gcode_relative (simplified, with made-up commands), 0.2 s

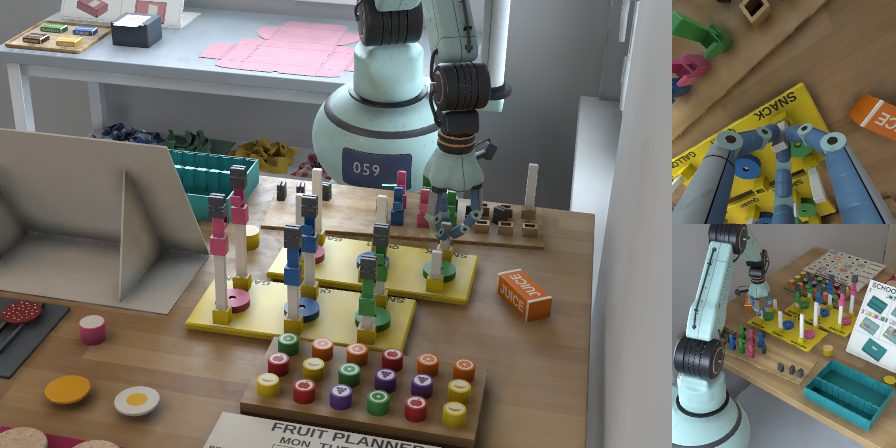R 485 197 73, -2 -2 -100, 89 46 -3, 8, tips 0 -14 146, 9 5 145, -11 5 146. Base. Camera 1990 338 862, -87 -19 -46, -22 98 1

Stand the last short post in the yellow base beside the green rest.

G91 G1 X0.0 Y0.0 Z0.0 A0.0 B0.0 C0.0 S15.1
M100 (thumb) 0.0 -5.0 0.5
M100 (index) 3.6 2.3 0.5
M100 (middle) -3.7 2.6 0.7
